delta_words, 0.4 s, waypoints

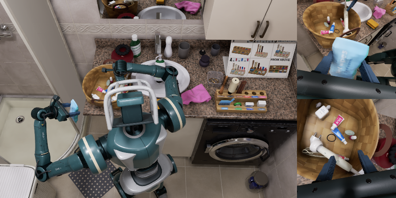R -224 1276 983, -25 91 34, -24 -40 88, 56. L -439 1241 736, 60 63 50, 64 0 -77, 61. Base. Camera 2327, -2 84 54, 100 2 0

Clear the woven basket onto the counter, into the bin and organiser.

R left 71 down 4 near 14 tipaway 2 ccw 16 tipright 17 L right 0 tipaway 0 close 2 B500500500
